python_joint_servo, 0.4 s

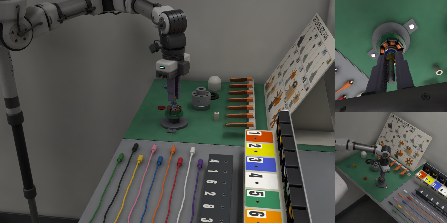R joints -56 98 92 107 -97 -86 -25, 722 23 915, 0 0 -100, 43 90 0, 14. Torso joints 627. Base. Camera 909 -1207 1437, -15 90 -42, 99 16 -1
arm.servo_j([-0.986, 1.715, 1.599, 1.874, -1.698, -1.499, -0.441])
arm.gripper.move(0.014)
torso.move(0.627)
base.move(0.000, 0.000, 0.000)

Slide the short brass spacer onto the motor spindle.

arm.servo_j([-0.983, 1.713, 1.626, 1.875, -1.687, -1.474, -0.442])
arm.gripper.move(0.000)
